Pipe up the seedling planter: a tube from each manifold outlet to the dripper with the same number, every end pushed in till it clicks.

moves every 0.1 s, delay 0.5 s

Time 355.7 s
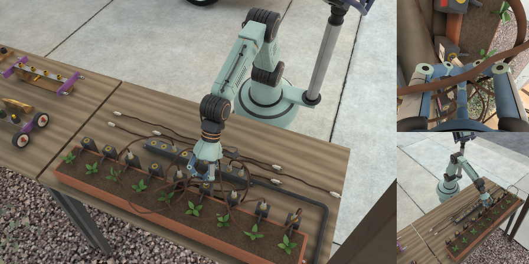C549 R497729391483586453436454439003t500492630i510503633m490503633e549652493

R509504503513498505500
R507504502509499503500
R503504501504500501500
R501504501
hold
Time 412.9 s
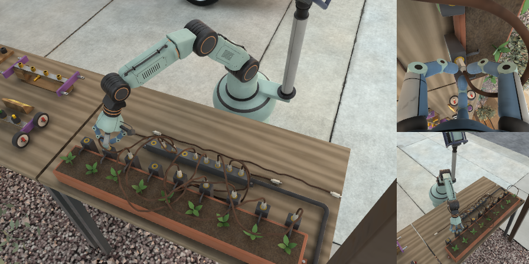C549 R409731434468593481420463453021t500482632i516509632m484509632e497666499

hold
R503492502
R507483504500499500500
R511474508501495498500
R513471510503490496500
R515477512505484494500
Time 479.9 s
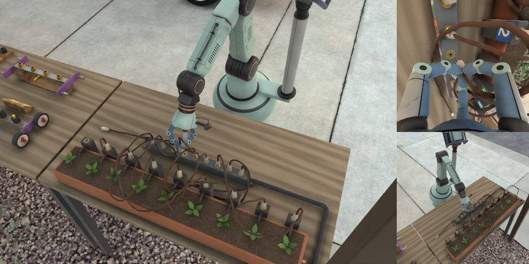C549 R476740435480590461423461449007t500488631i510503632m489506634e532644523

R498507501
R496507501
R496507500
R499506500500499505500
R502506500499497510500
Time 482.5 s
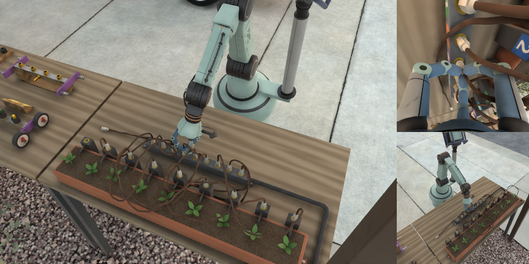C549 R479746435475594478428466439007t500489630i510504631m489507634e529646517

hold
R499507499t500508496i484492490m517488486
R499499499t500504498i489495494m512491490
R499495499t500497501i499501499m502497496
R499494500t500493502i506505501m495502498
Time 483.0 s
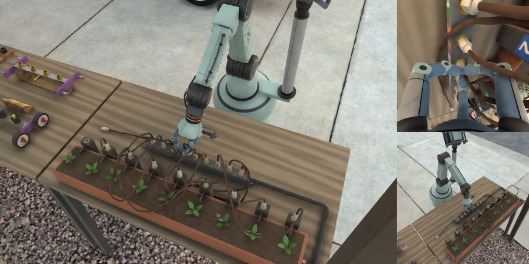C549 R479747435474594477428466440007t500489630i510505630m489508633e529646517

R500493501t500493502i508507501m494504499
R502494502i508507502m493505501
R504496503t500498500i507505501m497502501
R505497504
hold
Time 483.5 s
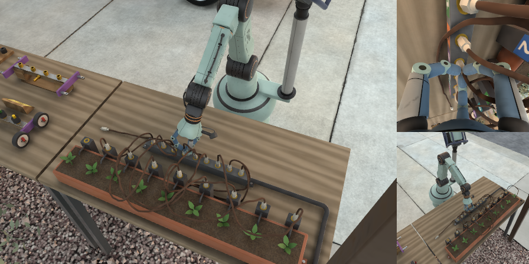C549 R479746435475594479428467439007t500487631i509503631m489505633e529646517

R501499501
hold
Ri500500501
hold
Ri499499500
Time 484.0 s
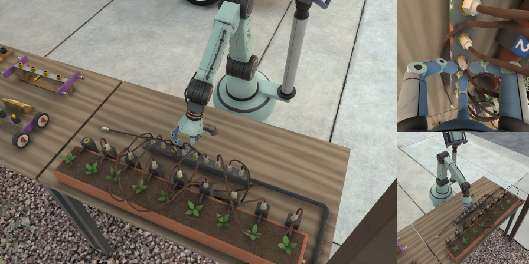C549 R481744437475594478428467439024t500481632i518511633m483510633e531645519

Ri499499500
Ri499498500
R502497502i499498500
R506491505i499499500
R510484510
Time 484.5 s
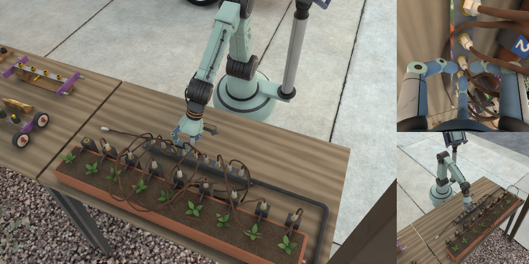C549 R481744437475594478428467439024t500481632i519511633m483509633e531645520

R513475514
R513468518
R510464521
R507465520
R505468517
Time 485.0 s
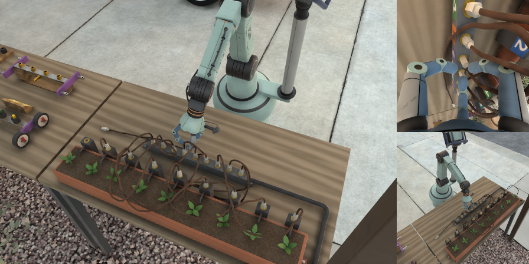C549 R482741438475594479428467439022t500481632i516509633m483509633e532644521

R504474513
R503481509
R501489506
R500495502
R500499500
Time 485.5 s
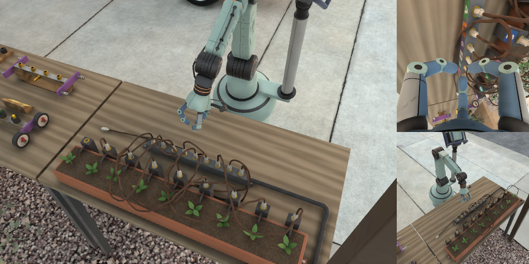C549 R488723448475594478428467439022t500481632i516509633m483509633e539641537

hold
hold
B500498500
B500492500
B500484500
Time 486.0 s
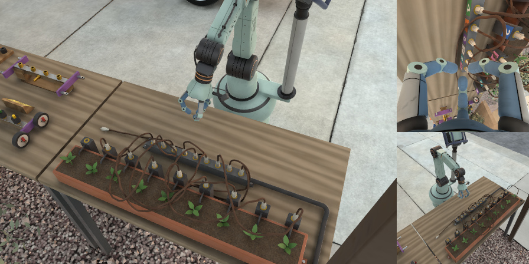C549 R490716452475594478428467439022t500481632i516509633m483509633e542640543

B501477500
B501473500
B500474500
B500478500
B500487500
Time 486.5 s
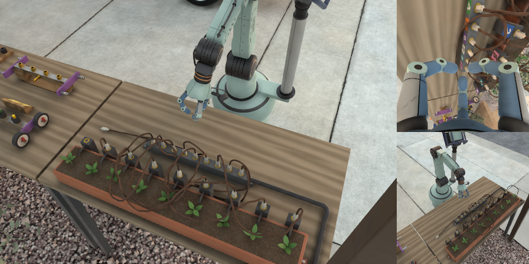C549 R488716453475594478428467439022t500481632i516509633m483509633e541640543

hold
hold
hold
hold
hold
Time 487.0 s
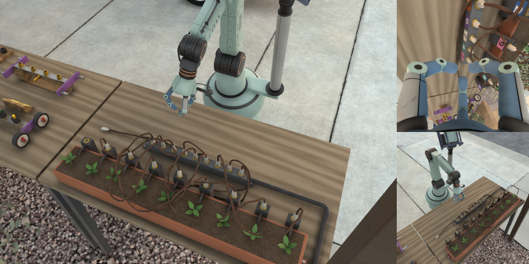C549 R476716459475594478428467439022t500481632i516509633m483509633e529640549

hold
R492502502501495499500
R482505503503489497500
R474507504506483495500
R471508505507479494500
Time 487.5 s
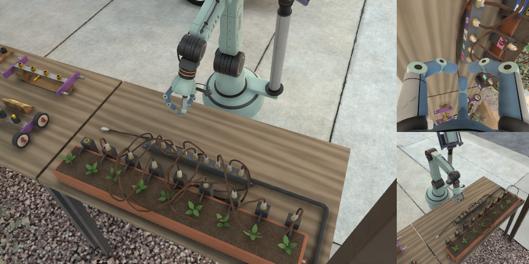C549 R476716458475594478428467439022t500481632i516509633m483509633e528640549

R470508506508476495500
R470508505509476496500
R470508505510476496500
R470508505510476497500
R471508505510476498500
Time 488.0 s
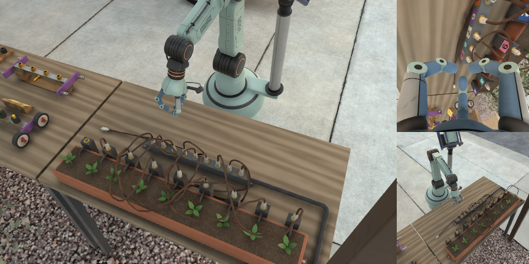C549 R468718460485597480440475424022t500481632i516509633m483509633e527641544

R471508505510476499500
R471508505510476501500
R472509504509477501500
R472508504509477502500
R471509505510476503500
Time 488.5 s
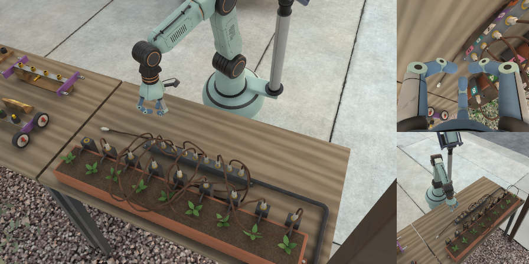C549 R451722464500600494479494402022t500481632i516509633m483509633e515644528

R472508505509476504500
R472508505509476505500
R472508506509476506500
R472509505508476506500
R472509506507476507500
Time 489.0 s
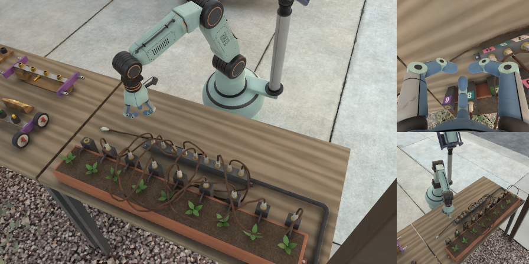C549 R436727468498599512524512404022t500481632i516509633m483509633e502651518

R473510506507477508500
R474512505506477508500
R475513505505476508500
R476516506504476509500
R480519505503477510500
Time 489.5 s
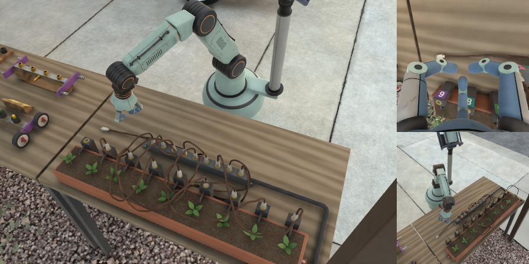C549 R420732472481595524562531427022t500481632i516509633m483509633e496655513

R485523504503478510500
R490525503502481508500
R494521501500487505500
R497515501499493503500
R499508500
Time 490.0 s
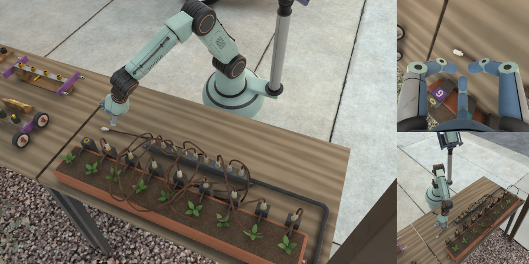C549 R405739476457588520580548465022t500481632i516509633m483509633e496655514

R500503500500499501500
hold
hold
R496505500500501500500
R492511501500503500500
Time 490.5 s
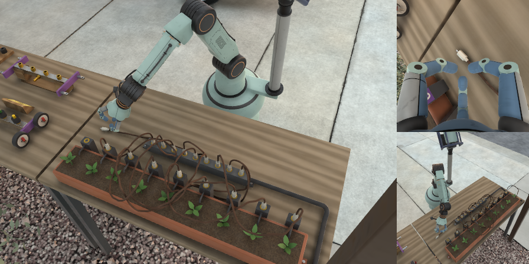C549 R400750477444582509581557487022t500481632i516509633m483509633e496654515

R488517501500504500500
R487519501500504500500
R488518501
R490515501500501500500
R494512501500501500500
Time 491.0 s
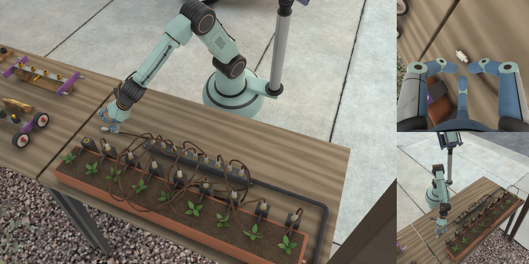C549 R399752477443582509581558487022t500481632i516509633m483509633e495655514

R498509501
R500505500
hold
Ri500501500
Rm500502500
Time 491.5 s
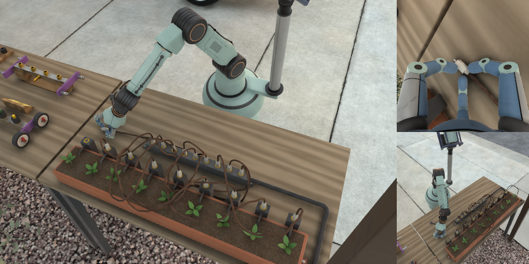C549 R393761478444582512580557483022t500481632i516509633m483509633e488660510

R500503500500500500500i495499500m504499500
hold
R500504500i495498500
Ri495498500m504499500
Rm504499500
Rt500500501i500501500m504499501
R499503500t500502499i497499497m503500498
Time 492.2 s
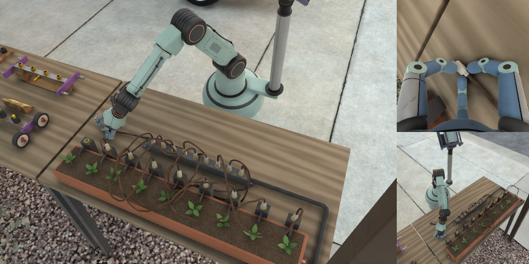C549 R393762478444582512580557482020t500481632i515508633m485507632e487661510

R499500500t500504498i495498496m505499496
R499496501m504499496
R500491500i495497497
R500487500i495498497m505498497
R500485500t500502500i494497497
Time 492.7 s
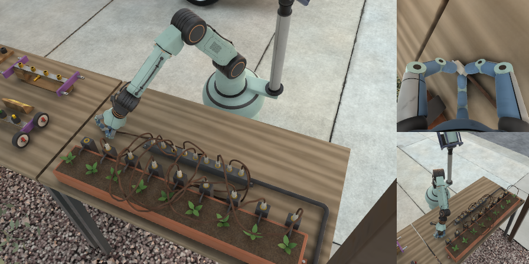C549 R393762477444582512580557482015t500480633i512506633m488506633e487661510

R500485500t500504499i493496496m507497496
R500491500t500505498i492496495m508497495
R500497500i491496495m509496495
Rt500504498
Ri491495494
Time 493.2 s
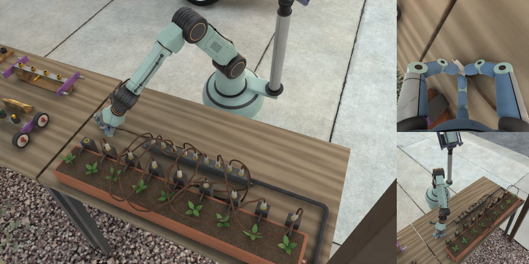C549 R393758478444582512580557482012t500483631i511505632m489506632e488660511

hold
R500499500500501499500
R499492500500507497500t500503500
R499484500500514494500
R500479500499519492500
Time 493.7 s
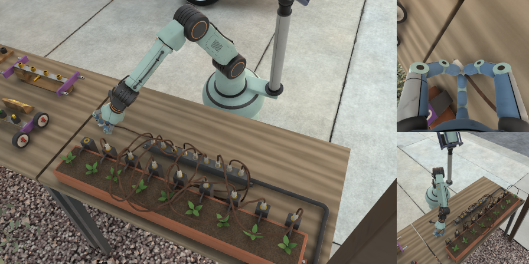C549 R393754478444582512580557482009t500486630i510505633m489505633e490659512

R500479500498521491500
R501479501497522490500
R503478503497523490500
R505478505496522490500
R506479506495522490500
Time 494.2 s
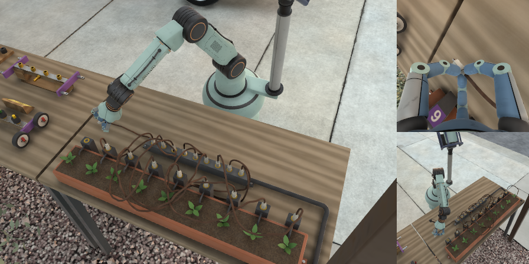C549 R393750478452585519580552470009t500487630i510505633m489505633e488660511

R507478506495523491500
R508479505494523492500
R507480503493522492500
R507481499493522492500
R506483495492522493500
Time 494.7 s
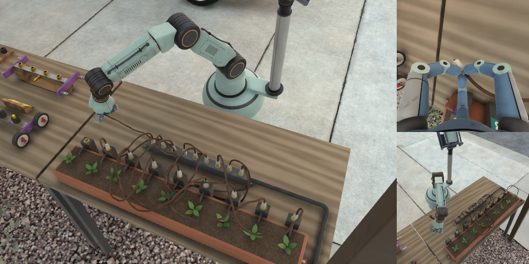C549 R395738480478594527568534435008t500487630i510505633m489505633e481665509

R506485491491523494500
R505488488491523495500
R503491485490523495500
R500494483490522496500
R498495482490522498500
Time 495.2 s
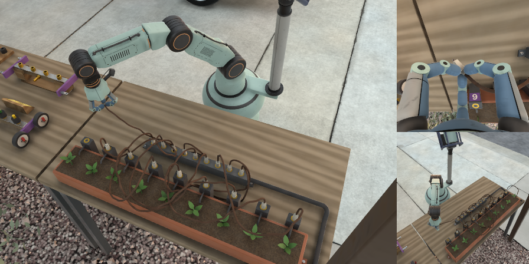C549 R400727480503598518537516409008t500487630i510505633m489505633e475669511

R496496480489522499500
R494496477488522499500
R487497473488522500500
R481499471489522502500
R479501470489522503500
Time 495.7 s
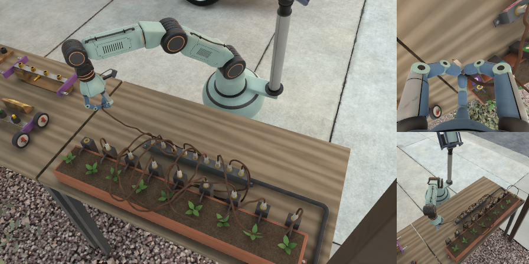C549 R402721471514599496495496400008t500487630i510505633m489505633e470672513

R479502469489522503500
R480507472490521504500
R482512476492518504500
R485513482494512504500
R488512488497506502500
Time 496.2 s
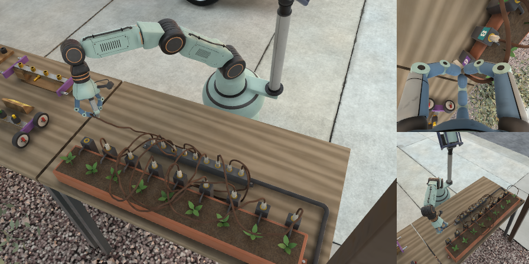C549 R395720457505596471455476414008t500487630i510504633m489505633e468673514

R493507494499502501500
hold
hold
hold
R500501500
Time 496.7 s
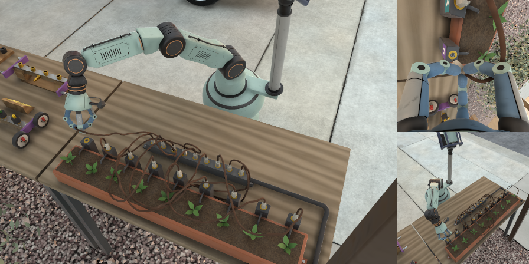C549 R384724444488590458434462436008t500487630i511504633m489505633e468675511

R501504501497500497500
R503510502493500493500t500503499i489496493m510495494
R502512502493500493500
R499509500496500496500m510495493
R497507499t500504499
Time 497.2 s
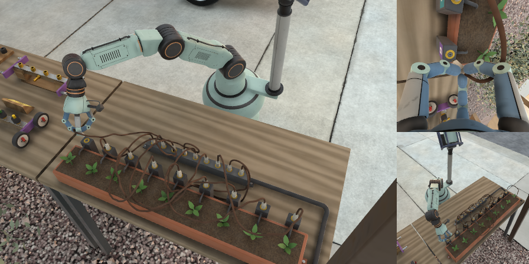C549 R383725443487590458433461436008t500487630i511504633m489505633e467677510

R496507498
R498505499502500502500t500503499i490496493m509496494
R503503501506499506500t500502500i491496494
R506502502509499509500t500502500i490495493
R507503502511499510500i489494492m510495492
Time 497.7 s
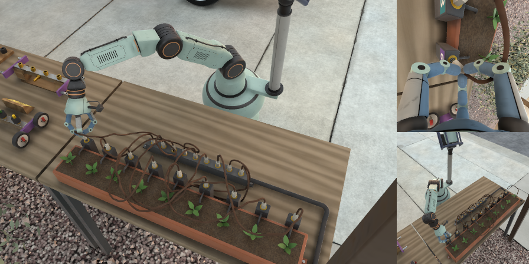C549 R383730443495587450430461440008t500487630i510504634m489505634e465677512

R507503502511499510500t500503499i488494492
R507504502511498510500m511494493
R505504502509499508500m511494493
hold
hold
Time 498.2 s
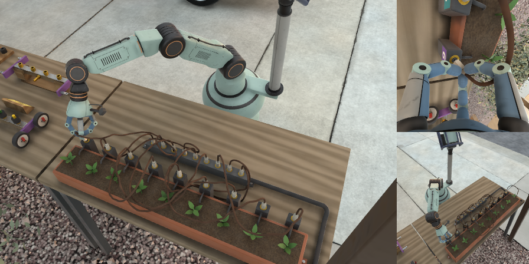C549 R384731444487590459435461435008t500488630i511505634m489506634e468676511

hold
R500504500
hold
hold
hold
